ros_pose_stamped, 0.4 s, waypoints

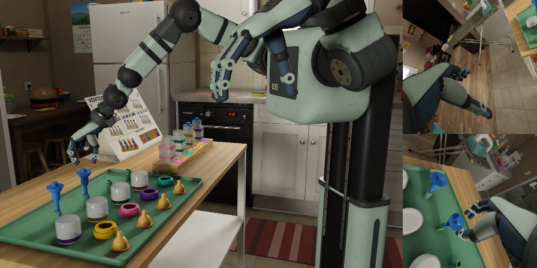R 635 -198 147, -1 0 -100, 98 -17 -1, 33, tips 13 17 104, 20 62 105, 5 62 106, -8 34 55. L 387 409 394, 0 0 -100, -100 0 0, 81, tips 13 10 103, 18 -89 104, 3 -90 105, -11 -90 102. Base. Camera 571 820 442, -26 -94 -23, -96 27 -1
right_pose: {position: {x: 0.6353, y: -0.1982, z: 0.1466}, orientation: {x: -0.766, y: -0.643, z: 0.004, w: 0.001}}
right_gripper: {position: 0.0332}
right_thumb: {thumb_x: 0.0126, thumb_y: 0.0165, thumb_z: 0.1044}
right_index: {index_x: 0.0198, index_y: 0.0622, index_z: 0.1055}
right_middle: {middle_x: 0.0053, middle_y: 0.0625, middle_z: 0.1055}
right_ring: {ring_x: -0.0083, ring_y: 0.0339, ring_z: 0.0552}
left_pose: {position: {x: 0.3866, y: 0.4094, z: 0.3943}, orientation: {x: 0.707, y: -0.707, z: 0.000, w: 0.001}}
left_gripper: {position: 0.0806}
left_thumb: {thumb_x: 0.0126, thumb_y: 0.0103, thumb_z: 0.1033}
left_index: {index_x: 0.0177, index_y: -0.0890, index_z: 0.1043}
left_middle: {middle_x: 0.0034, middle_y: -0.0895, middle_z: 0.1053}
left_ring: {ring_x: -0.0105, ring_y: -0.0901, ring_z: 0.1021}
base: {forward: 0.0000, left: 0.0000, turn_left: 0.000}

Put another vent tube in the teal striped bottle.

right_pose: {position: {x: 0.6385, y: -0.1943, z: 0.1469}, orientation: {x: -0.765, y: -0.644, z: 0.002, w: 0.000}}
right_gripper: {position: 0.0337}
right_thumb: {thumb_x: 0.0127, thumb_y: 0.0166, thumb_z: 0.1044}
right_index: {index_x: 0.0200, index_y: 0.0628, index_z: 0.1054}
right_middle: {middle_x: 0.0053, middle_y: 0.0630, middle_z: 0.1055}
right_ring: {ring_x: -0.0083, ring_y: 0.0339, ring_z: 0.0549}
left_pose: {position: {x: 0.3865, y: 0.4093, z: 0.3944}, orientation: {x: 0.707, y: -0.707, z: -0.001, w: 0.001}}
